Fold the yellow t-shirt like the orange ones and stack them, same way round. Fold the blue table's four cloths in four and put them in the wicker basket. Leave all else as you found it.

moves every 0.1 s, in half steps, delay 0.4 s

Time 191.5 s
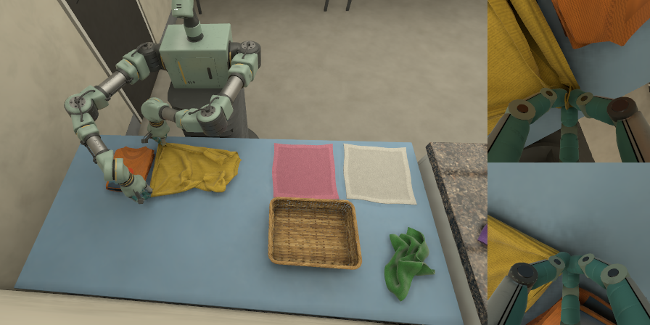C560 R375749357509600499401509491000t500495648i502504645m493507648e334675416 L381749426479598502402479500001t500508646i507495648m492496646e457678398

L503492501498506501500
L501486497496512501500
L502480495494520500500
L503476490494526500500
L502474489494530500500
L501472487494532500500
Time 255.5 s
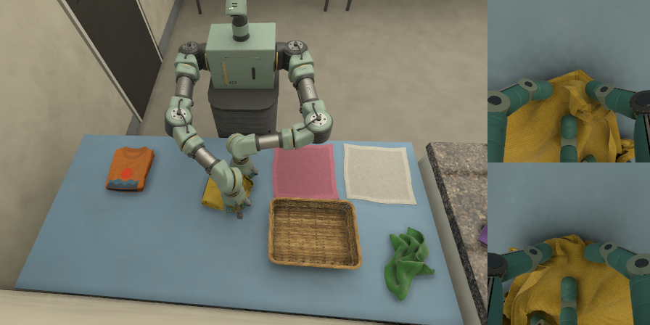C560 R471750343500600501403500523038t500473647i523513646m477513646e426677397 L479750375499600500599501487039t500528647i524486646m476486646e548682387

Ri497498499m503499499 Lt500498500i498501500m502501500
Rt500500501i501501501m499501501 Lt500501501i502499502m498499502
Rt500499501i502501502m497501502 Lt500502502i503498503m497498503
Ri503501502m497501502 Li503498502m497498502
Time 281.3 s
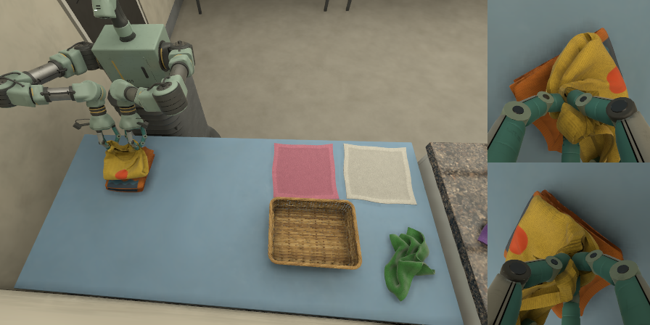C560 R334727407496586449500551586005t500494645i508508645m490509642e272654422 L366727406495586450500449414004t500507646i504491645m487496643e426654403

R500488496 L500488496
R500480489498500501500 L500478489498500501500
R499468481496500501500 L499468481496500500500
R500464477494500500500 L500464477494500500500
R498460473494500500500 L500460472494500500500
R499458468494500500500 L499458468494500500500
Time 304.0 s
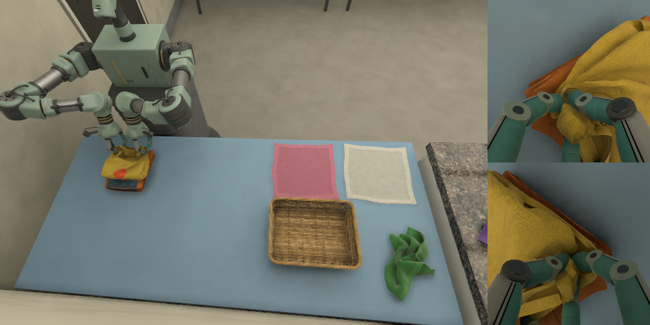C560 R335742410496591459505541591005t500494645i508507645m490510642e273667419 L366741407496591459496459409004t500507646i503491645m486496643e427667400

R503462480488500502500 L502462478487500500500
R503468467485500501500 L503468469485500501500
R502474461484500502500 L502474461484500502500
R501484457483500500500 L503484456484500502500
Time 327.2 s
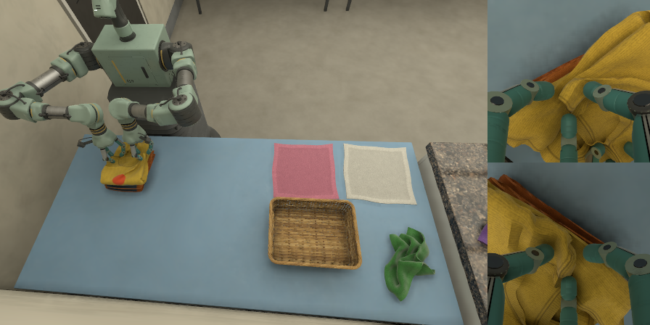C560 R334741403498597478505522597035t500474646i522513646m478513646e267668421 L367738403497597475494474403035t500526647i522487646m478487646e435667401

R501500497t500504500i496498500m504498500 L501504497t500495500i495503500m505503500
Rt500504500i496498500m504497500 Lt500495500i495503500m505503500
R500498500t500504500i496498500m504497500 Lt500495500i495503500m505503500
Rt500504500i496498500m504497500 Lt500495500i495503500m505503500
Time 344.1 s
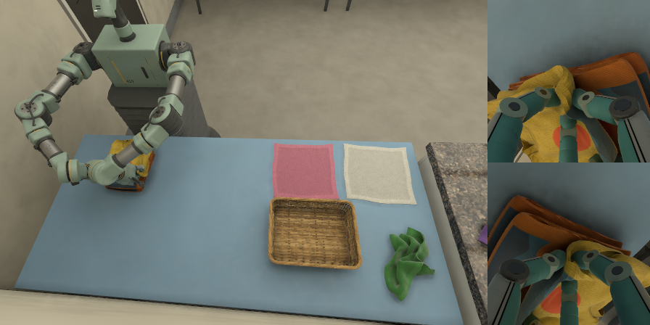C560 R333742384505589545504455589008t500490647i508506648m486509647e288675412 L364743381504589545496545411007t500509646i509492647m489493647e415676399

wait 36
R495496504499500503500 L503496503
R493492505 L505490502
R493484503 L506482500
R492480501497500503500 L506478500498500501500
R493478498 L507476497496500500500m538522464
R493478494 L507478495i465523465
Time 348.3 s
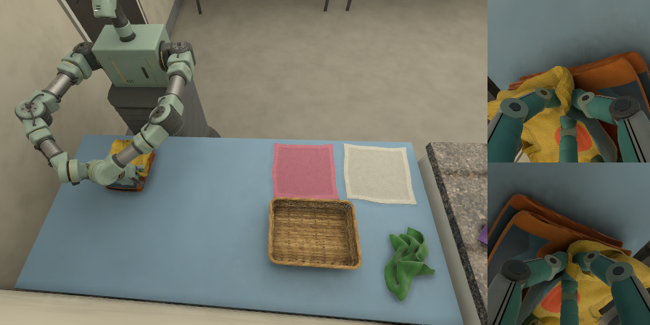C560 R333743384505589545504455589005t500492646i507507647m488508646e288675412 L364743381504589545495545411007t500509646i509492647m489493647e415676399

R493480488496502501500 L506480487496500500500
R492484479494502502500 L505484479496500500500
R492488473 L504488471494500500500
R493490471494500502500 L503490469494500500500
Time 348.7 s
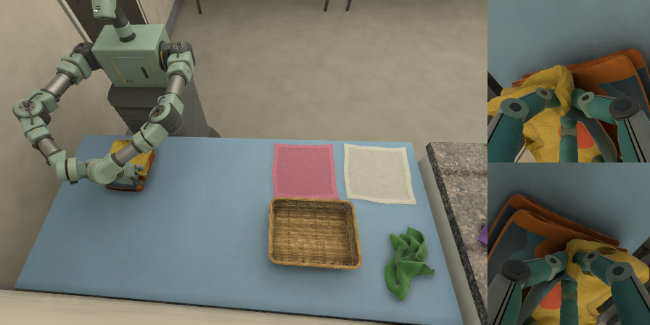C560 R333740384504590544505455589005t500492646i507507647m488508646e288673413 L364740381504589545495545411006t500509646i509492647m489494647e416674399

R494496472494500502500 L502496471
R495500474 L504500475
R494506479 L503506480
R494510483 L504510482
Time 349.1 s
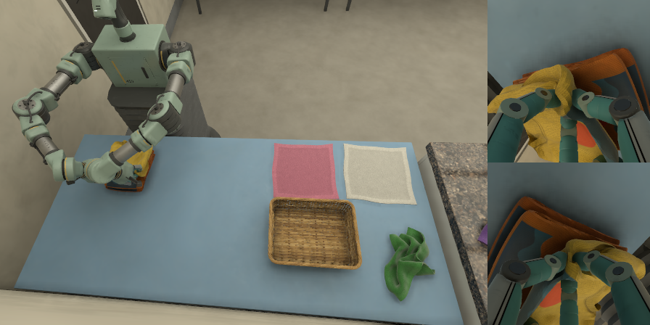C560 R332738381504590542505457590005t500492646i507507647m488507646e289671412 L364738378504590543495543410006t500509646i508492646m489494647e415673399

R495512487 L503512486
R494512489 L505512490
hold
L506504498
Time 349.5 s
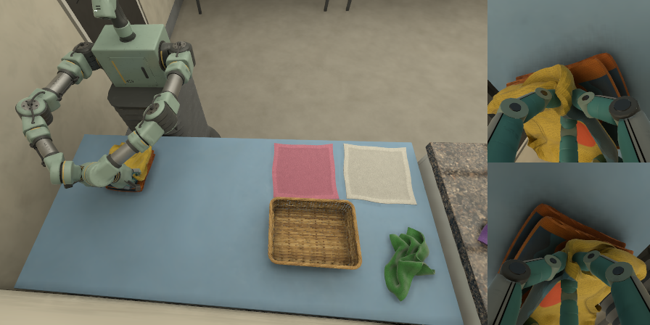C560 R332738376503591541505459591005t500492646i507507647m488507646e292671412 L364738373503591541494541409006t500509646i508492646m489494647e411673399

hold
hold
hold
hold
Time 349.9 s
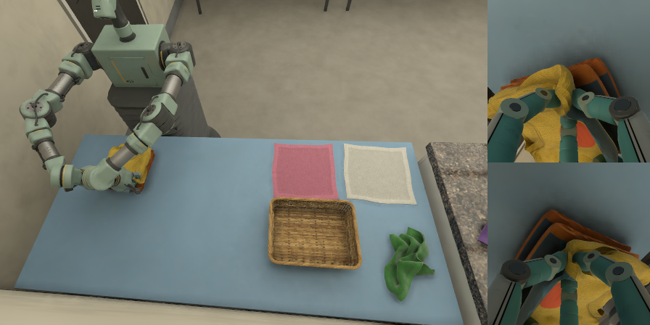C560 R332740374503591541505459591005t500492646i507507647m488507646e295673411 L363740371503591541495541409006t500509646i508492646m489494647e408674399

hold
hold
R500498504500500500500
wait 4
R494498502t500529479i466477465m534480470 Lt500473481i467522468m536521467
R493498503t500514489i480486481m521487484 L508498504t500487490i481514483m523513482
Rt500492498i504500496m500500497 L510498503t500508498i503501496m500500496
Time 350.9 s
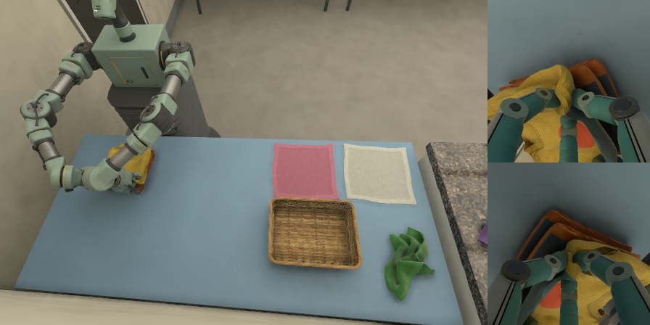C560 R332740374504591541505459591005t500492646i507507647m488507646e295673411 L363740371504591541494541409006t500509646i508492646m489494647e408675399

R493500503t500481501i516507500m488506501 L511500502t500518501i515494500m487492500
R493500503t500480501i519509500m487508501 L511500502497498499500t500519502i517493501m486490500
Rt500483501i517509502m487508502 Lt500516502i516492502m487491501
R498498505t500495500i507504501m494504501 L504498505t500505500i506497501m494496500
R498496505t500501500m499501500 L504496505499500498500t500499500m499500500
R498496505i498499500 Lt500494498i493504498m506504498
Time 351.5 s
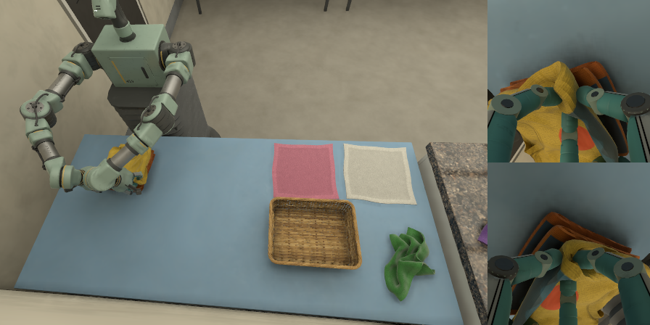C560 R331740374504591541505459591015t500484645i511507645m485508645e295673411 L364740371504591541495541409016t500517645i513492644m485493645e409675399

R498496505m502499500 L505498507497500499500t500486495i483510493m517510493
R498498505497500499500 Lt500479491i474515486m526515486
Lt500484494i480511490m520511490
R498498505496500500500 L504496505498500501500t500494499i493504498m507504498
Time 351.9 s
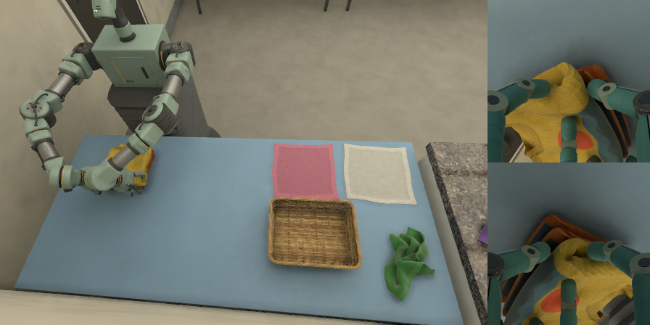C560 R330740374503591541505459591043t500471646i526515647m474515647e294673411 L365740371504592540496540409043t500529646i525486646m474485646e410674399

R498496505 L503496503496500501500t500499501i500500502m500500502
R499490503494500502500 L505490502494500500500t500501502i502498503m498499503
R498482501492500501500 L504484500492500501500i503498503m497499503
R497472499490500502500 L504472499489500500500t500501502i504498503m497499503
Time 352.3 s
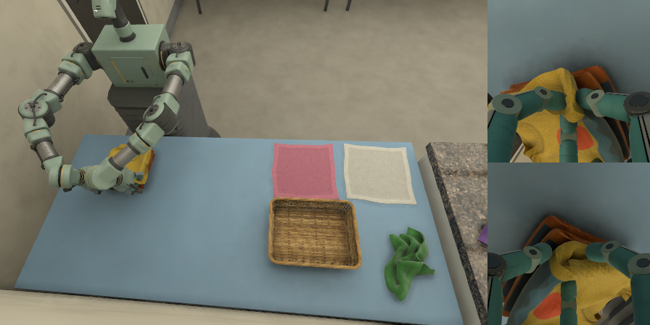C560 R330740374504592540505460592040t500472646i524514646m475514647e293673411 L365740371504592539496539408008t500515642i508495639m491495639e411674399

R497464497487500500500 L503464497487500500500m497499502
R496458500485500501500 L506458498485500501500t500501501i503499502m497499502
R496456501484500502500 L506456500484500502500
R496456506479500501500 L508454504480500503500m499499501
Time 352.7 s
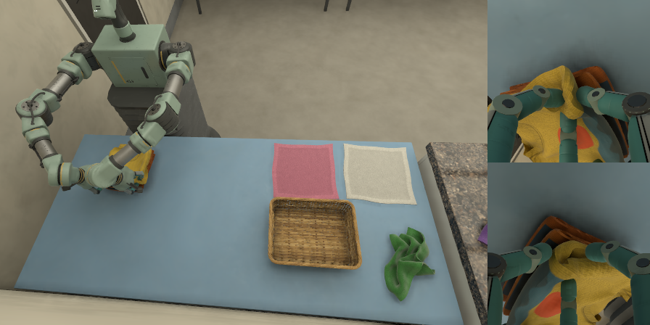C560 R330739374503593537505463593040t500472646i524514646m476514647e291672412 L366739371504593536495537407013t500517644i511493643m488493643e413673399

R495454508477500502500 L509454507477500502500m499499501
R493454511475500501500 L511454511475500503500t500509501i510494501m491494501
R492454514475500503500 L514454514475500501500t500510501
R491456516477500502500 L514454514475500503500m492495501
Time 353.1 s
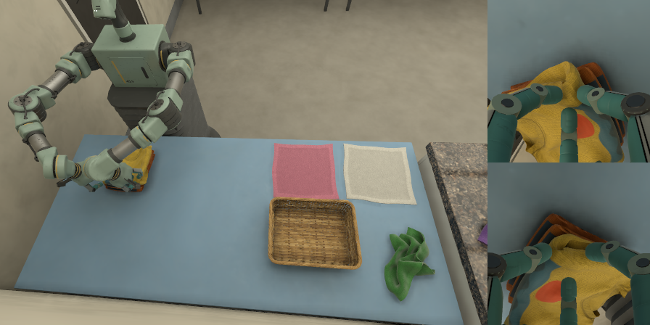C560 R329734373503595531505469595040t500472646i524514646m476514647e288667413 L366734370504595530495530405018t500518646i514492645m485492645e417668399

R491456516477500502500 L515456516477500502500
R489458517479500501500 L514458514480500503500m498499500
R491460516481500501500 L514462514482500503500
R491464516484500502500 L512464515485500501500
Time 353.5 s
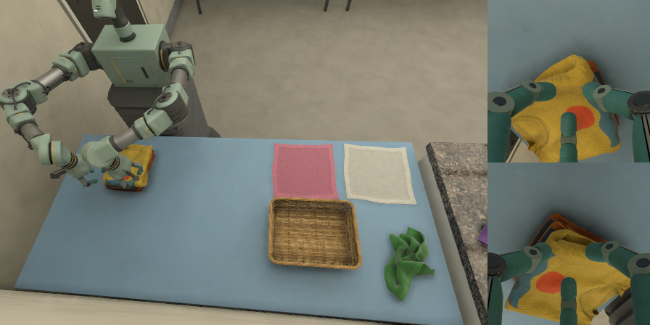C560 R328726374501599516506484599040t500472646i524514646m476514647e281662417 L368726370502599516495516401035t500526646i522488646m478487646e424663401

R492468514487500500500 L509468514487500500500
R495478510492500501500 L506478511
hold
R500494504
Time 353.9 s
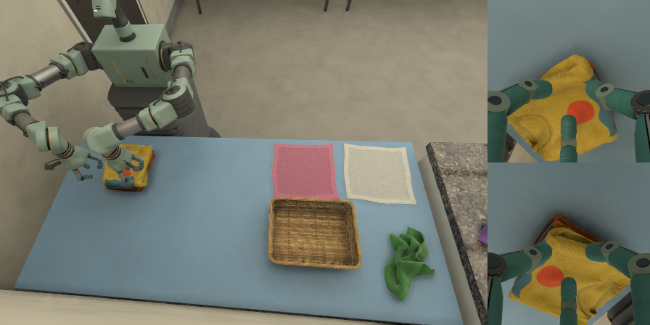C560 R326720376500600505506495600040t500472646i524514646m476514647e274657420 L370720372501600504495504400040t500528647i524486647m476486647e432658402

hold
hold
hold
hold
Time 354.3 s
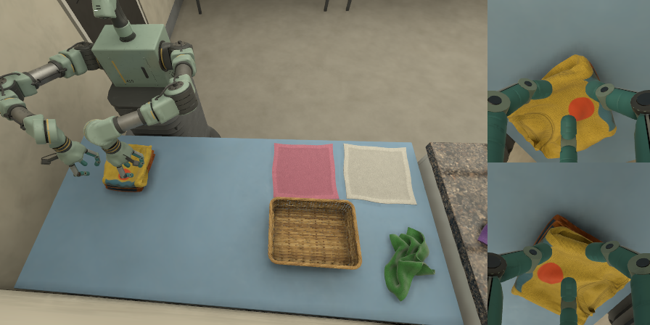C560 R325717377500600500506500600040t500472646i524514646m476514647e272655423 L371717373501600500495500400040t500528647i524486647m476486646e434655404

hold
hold
R499496503
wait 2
R507498523496500501500t500502499i497498499m503498499 L498496522496500501500t500497499i496502499m503502499
R514498542494500500500t500510497i487493495m513493495 L493498543494500500500t500490497i487507495m512507495
R523498568490500502500t500503500i496498499m505498499 L490498570490500502500t500496499i495503498m505503498
R527498584487500500500t500510496i487493494m513492494 L486498588488500502500t500490496i487507494m513508494
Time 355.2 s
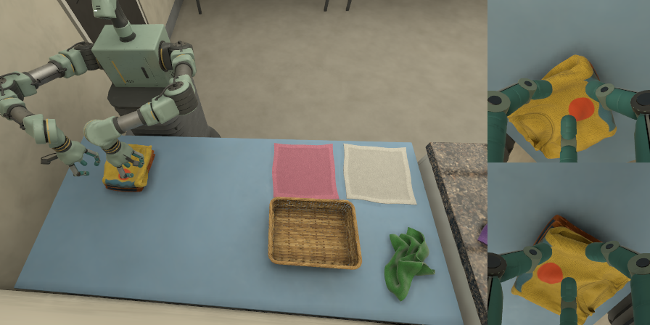C560 R325717377500600500506500600040t500472646i524514646m476514647e271654423 L371717373501600500495500400040t500528647i524486647m476486646e434655404

R528500598487500500500t500496502i506503503m494503503 L487498601486502503500t500504502i506496503m495497503
R529502605485500501500 L487500607485502501500i507496503
R525504606485500501500 L489504609485502501500t500507503m491495504
R524506604485498501500 L493508607485500501500
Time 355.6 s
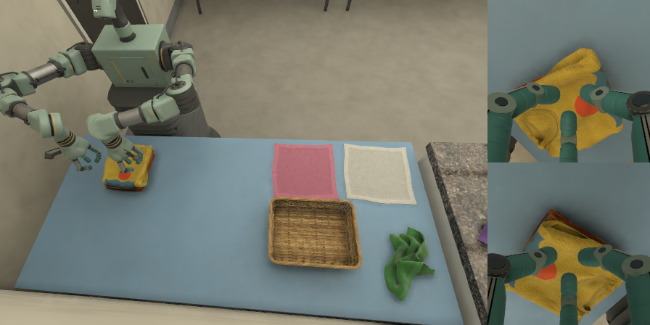C560 R327717383499600497506503600025t500478645i517510644m483510644e269654424 L370717379500600497495497400024t500522645i516491644m483490644e436655404

R520510599485500501500 L497510601485500501500
R517514592487500500500 L499512594486500503500
R512514579489500500500 L502514578488500502500
R509514563491500499500 L502514563490500502500
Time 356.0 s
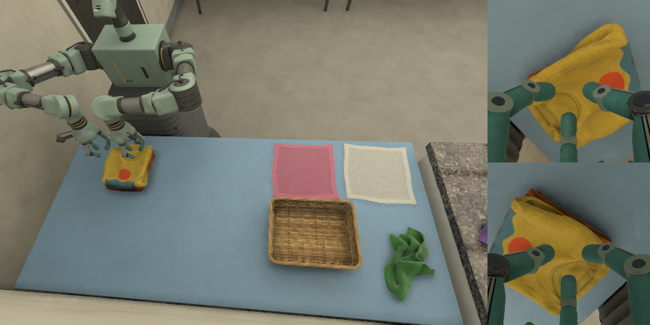C560 R332718399498599488506512599034t500475646i522512646m479512647e266653426 L368718396499599488494488401034t500525646i521487646m479488646e438653405

R507508542 L502508540
R504504522 L502504523
hold
hold
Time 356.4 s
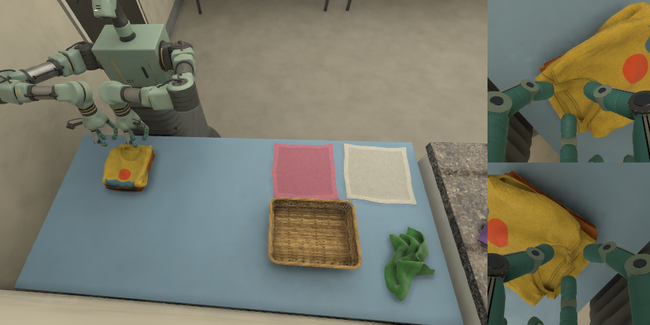C560 R334720413498598481506519598035t500474647i522513647m478513647e266653426 L368720410498598480494480402036t500526647i522487646m478487646e437653405

hold
R501510497498500501500 L501510502
R502526493 L502526499
R502542489 L503542497
R501552487498500501500 L504552494
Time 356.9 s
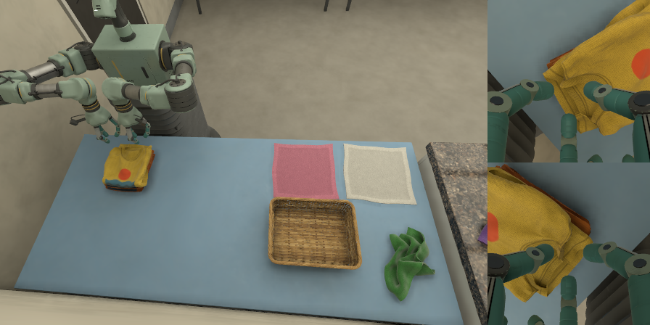C560 R335721416498598479506521598035t500474647i522513647m478513647e267654425 L368721413498598479494478403036t500526647i522487646m478487646e435653404

R501556487 L502556493498500501500
R500558489 L502558495
R500554494498500501500 L501554497
R499548496 L501548497
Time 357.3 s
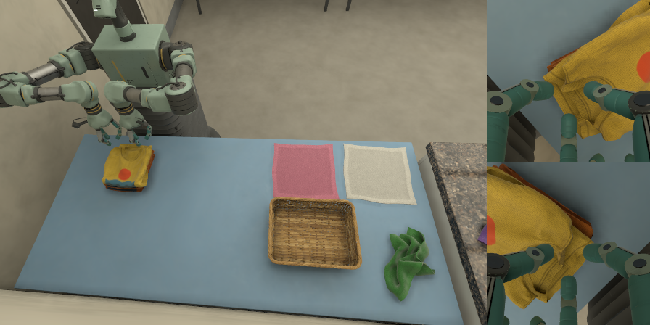C560 R335725415498598479506521598035t500474647i522513647m478513647e267656424 L368725413498598479494479402036t500526647i522487646m478487646e435656404

R499538498 L501538497
R500528500 L502528499
R502516499 L502516499
hold
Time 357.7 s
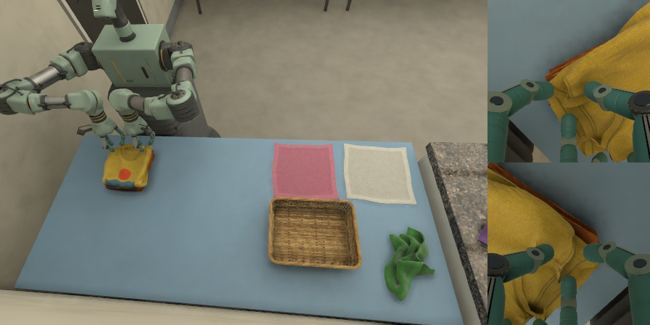C560 R335734413498598478506522597035t500474647i522513647m478513647e268662422 L369734412498598478494478403036t500526647i522487646m478487646e434662402

hold
L501498502
hold
hold
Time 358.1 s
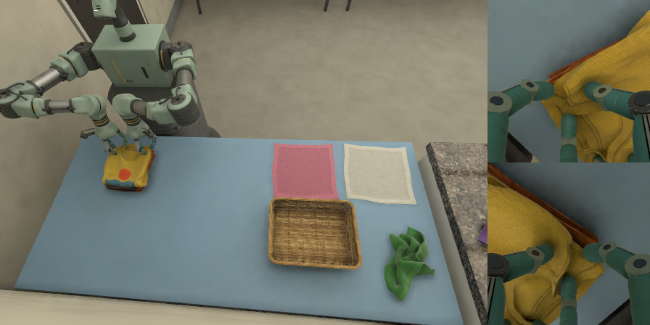C560 R335739413498597478506522597035t500474647i522513647m478513647e268666421 L369739411498598478494478403036t500526647i522487646m478487646e434666401

R500500500t500505500i495498500m505497500 L500498500t500495500i496502500m504502500
R499500498 L499500498
R500502496t500505500i495497500m505497500 L500500496t500495500
R500500496t500505500i495497500m505497500 L500502496t500495500i496502500m504502500
R500500496t500505500i496497500m505497500 L500500496t500495500i496502500m504502500
R500500496t500505500i495497500m505497500 L500500496t500495500i496502500m504502500
Rt500505500i495497500m505497500 Lt500495500i496503500m504503500
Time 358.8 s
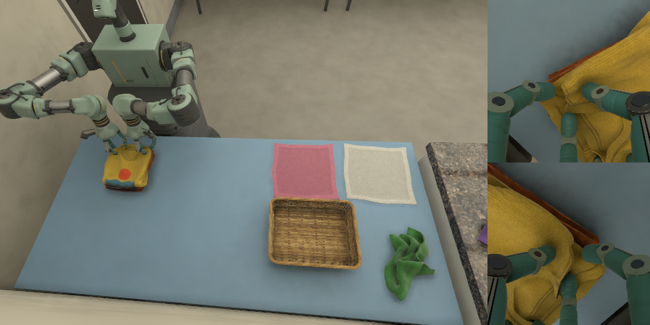C560 R335740412498597478506522597029t500478647i519512647m481511647e269666421 L369740411498598478494478403030t500523647i520488646m480488646e434666401

Rt500505500i495497500m505497500 L500500500t500495500i496503500m504503500
Rt500505500i495497500m506497500 Lt500495500i496503500m504503500
Rt500505500i495497500m506497500 Lt500494500i496502500m504503500
Rt500505500i495497500m506497499 Lt500494500i496502500m504503500
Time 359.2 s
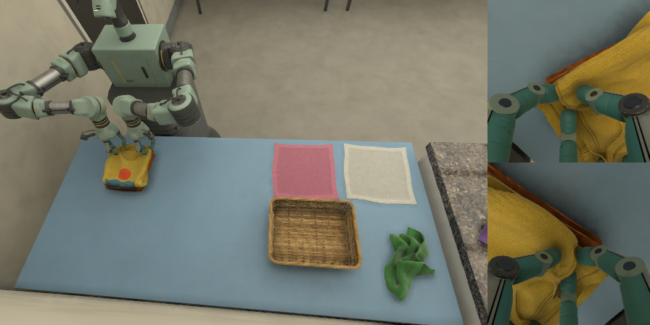C560 R335740411498597478506522597017t500483647i515508647m486508647e268667421 L369740410498598478494478403020t500517647i516490646m484490647e434667401

Rt500506500i494497500m506496499 Lt500494500i496502500m505503500
Rt500507499i493496498m507496498 Lt500494500i496503500m505503500
Rt500503498i496498498m508495498 Lt500494500i495503500m505503500
Rt500511494i487492492m513492492 Lt500492499i494504499m506504499
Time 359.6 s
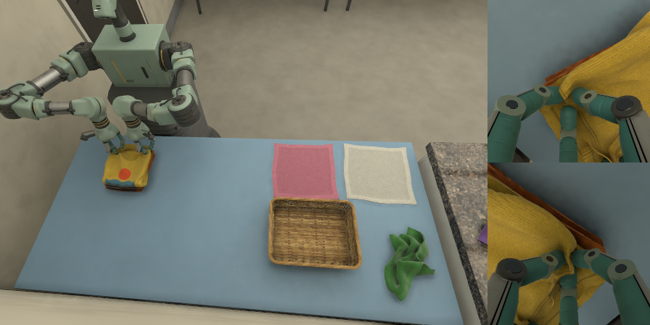C560 R335740411498597478506522597005t500489647i509505647m491505648e268667421 L369740410498598478494478403010t500511647i512493647m488493647e434667401

Rt500523486i472484479m528484478 Lt500497498i493505498m507505498
Rt500533477i461478463m538478462 Lt500495497i496503497m505504497
Rt500536474i458476458m541477457 Lt500481490i481512487m520513487
Rt500535474 Lt500469481i468519473m533519472
